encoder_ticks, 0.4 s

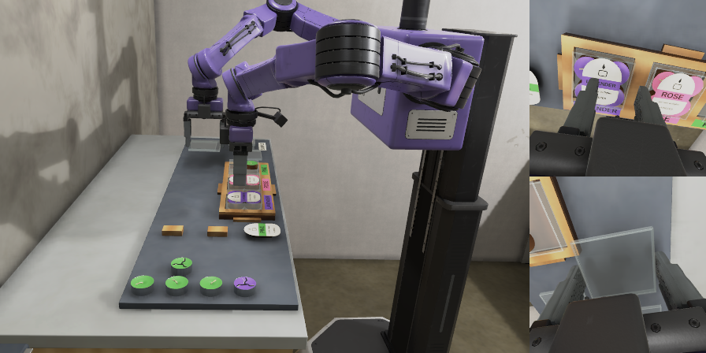R joints 116 28 49 92 -45 -75 -17, 536 -148 84, 0 0 -100, 100 -4 0, 84. L joints 105 38 67 111 -58 -86 92, 449 113 84, 0 -1 -100, -4 -100 1, 45. Torso joints 738. Base. Camera 494 1081 454, -10 -93 -36, -100 9 4
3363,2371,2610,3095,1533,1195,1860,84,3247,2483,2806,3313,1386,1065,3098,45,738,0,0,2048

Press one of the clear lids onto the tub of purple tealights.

3357,2203,2656,3091,1559,1219,2002,76,3260,2691,2781,3319,1376,1020,2924,45,737,0,0,2048
